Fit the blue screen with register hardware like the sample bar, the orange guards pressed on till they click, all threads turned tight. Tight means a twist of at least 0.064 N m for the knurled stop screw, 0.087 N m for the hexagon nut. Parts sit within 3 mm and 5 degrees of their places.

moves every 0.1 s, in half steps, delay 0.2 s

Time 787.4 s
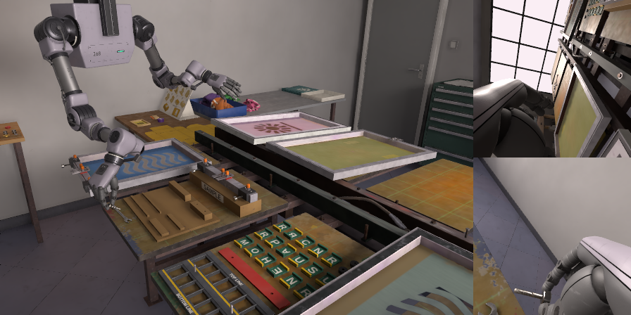C520 R391642528500600500449500414005t514532624i521558625m505545562r488543556l472540551e348589608 L492589703565574518449526582096t515512623i526395624m505394625r484394622l460398603e398577774

hold
hold
hold
R491486507500496500500
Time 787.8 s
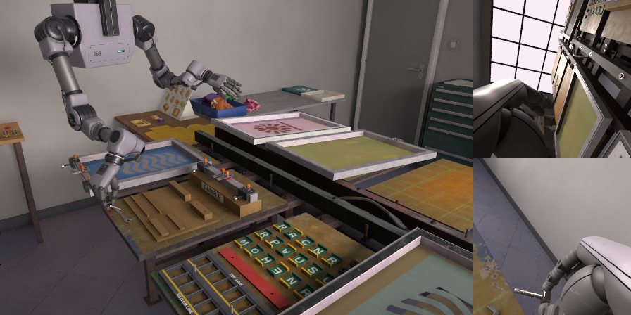C520 R392642527500600500449500414005t514532624i521558625m505545562r488543556l472540551e348589608 L493589703565574518449526582096t515512623i526395624m505394625r484394622l460398603e398577774

R478474518500492498500
R452478540500482496500
R430492562501470494500
R413502576503464492500
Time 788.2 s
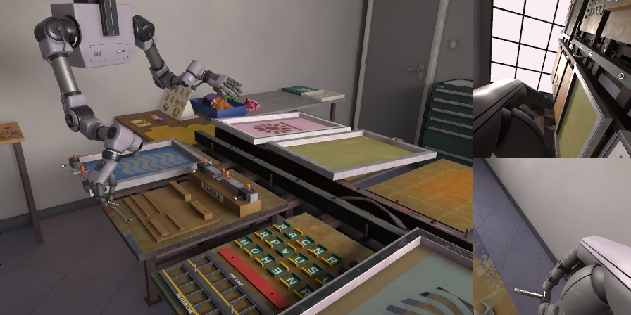C520 R389639530501600500453500412005t514532624i521558625m505545562r488543556l472540551e345590610 L493589703565574518449526582096t515512623i526395624m505394625r484394622l460398603e398577774

R409502578503464492500
R409500576501464492500
R411500576501462490500
R409500578503462490500
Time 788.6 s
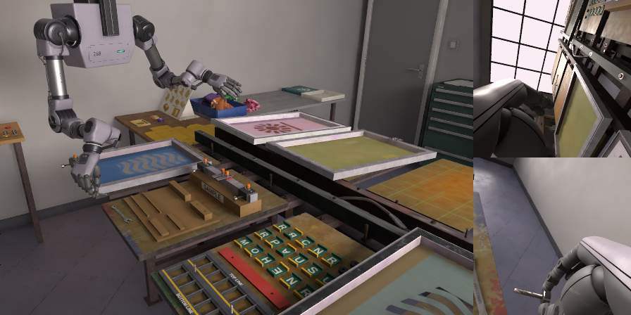C520 R372638545506600502475503403005t514532624i521558625m505545562r488543556l472540551e320596624 L493589703565574518449526582096t515512623i526395624m505394625r484394622l460398603e398577774

R411500576503462490500
R409500578501462492500
R411502576501464492500
R415510575503462490500
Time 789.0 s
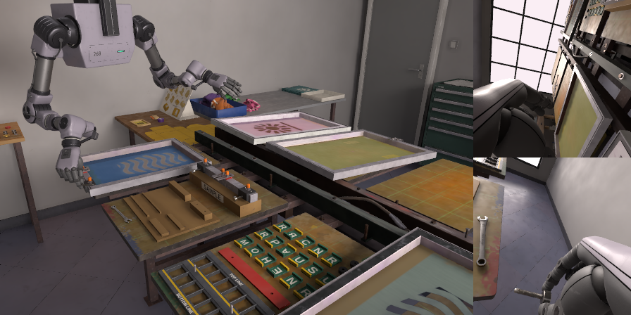C520 R354638561512599505503505400005t514532624i521558625m505545562r488543556l472540551e289590636 L493589703565574518449526582096t515512623i526395624m505394625r484394622l460398603e399577774

R422522567503464490500
R441548549503476494500
R469570527
R493572509
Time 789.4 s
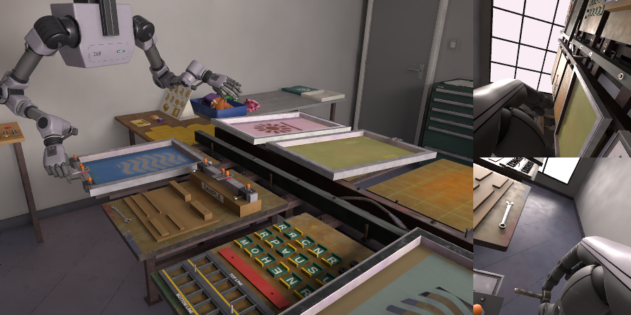C520 R337641576515598509529504404005t514532624i521558625m505545562r488543556l472540551e261570640 L493589703565574518449526582096t515512623i526395624m505394625r484394622l460398603e399577774

R498556502
R498532500500500500500
hold
hold
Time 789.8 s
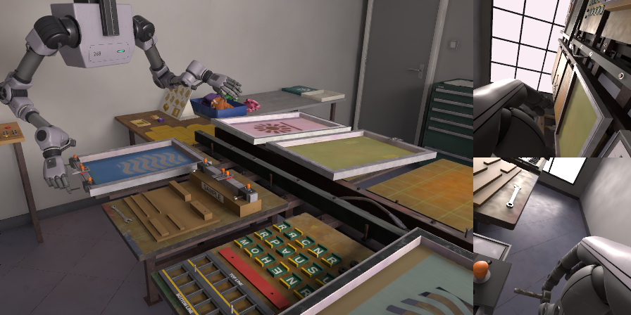C520 R334654578516598510530505405005t514532624i521558625m505545562r488543556l472540551e262571644 L493589703565574518449526582096t515512623i526395624m505394625r484394622l460398603e398577774

hold
hold
R500500498
hold
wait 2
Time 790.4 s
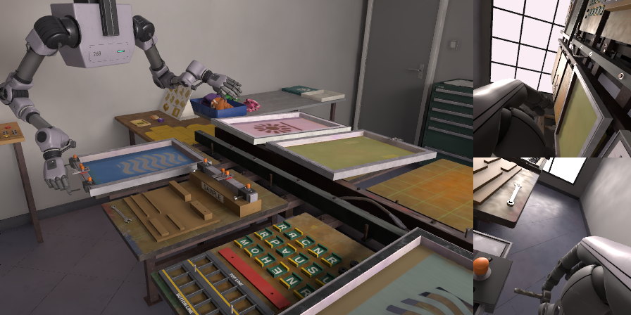C520 R335655578516598510530505405005t514532624i521558625m505545562r488543556l472540551e263572645 L493589703565574518449526582096t515512623i526395624m505394625r484394622l460398603e398577774

R508498505
R513498509
R513498509t503508498l500501499
hold
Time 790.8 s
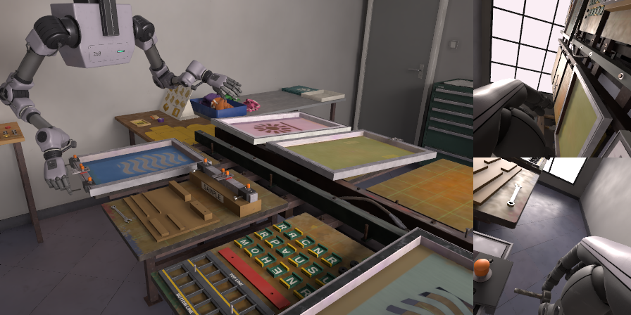C520 R336654578516598510530505405005t514532624i521558625m505545562r488543556l472540551e263572645 L493589703565574518449526582096t515512623i526395624m505394625r484394622l460398603e398577774

hold
hold
R500502500
R498504502
hold
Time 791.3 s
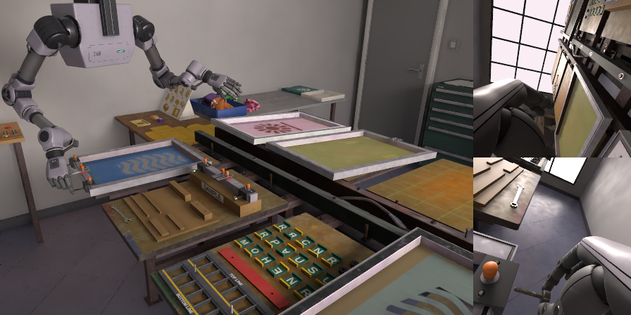C520 R337654579516598510530505405005t515532624i521558625m505545562r488543556l472540551e265573647 L493589703565574518449526582096t515512623i526395624m505394625r484394622l460398603e398577774

hold
hold
R502500500
R502500502
R506500505
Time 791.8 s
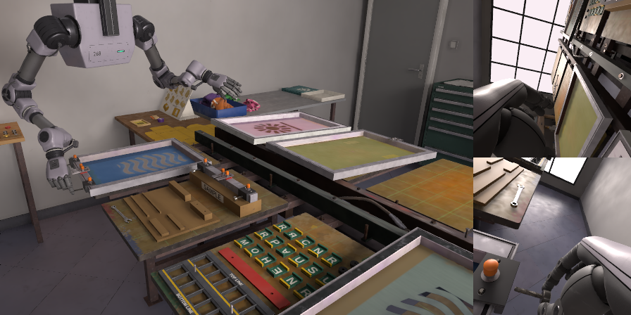C520 R336655579516598510530505405005t515532624i521558625m505545562r488543556l472540550e265573647 L493589703565574518449526582096t515512623i526395624m505394625r484394622l460398603e398577774

R506500505
R508500505
R506500503
R504500502
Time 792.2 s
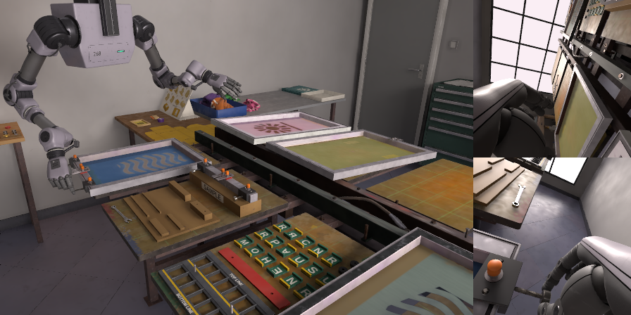C520 R337655580516598510530505405005t515532624i521558625m505545562r488543556l472540550e266574648 L493589703565574518449526582096t515512623i526395624m505394625r484394622l460398603e398577774

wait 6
Rt501504499i500496499
R502500502t500499500i500499500
Ri500501500
hold
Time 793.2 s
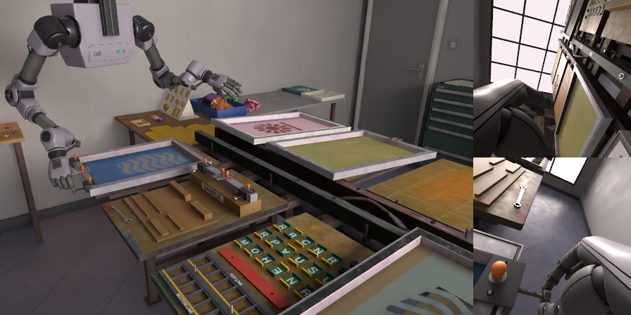C520 R338655581516598510530505405005t515532624i521559626m505545562r488543556l472540550e267574649 L493589703565574518449526582096t515512623i526395624m505394625r484394622l460398603e398577774

Rt500499500i500501500
Rt500498500
Rt500495500i500505500m500500501
Ri501507499m500499505r500498505l500499504
Ri501505499m500498507r500499505
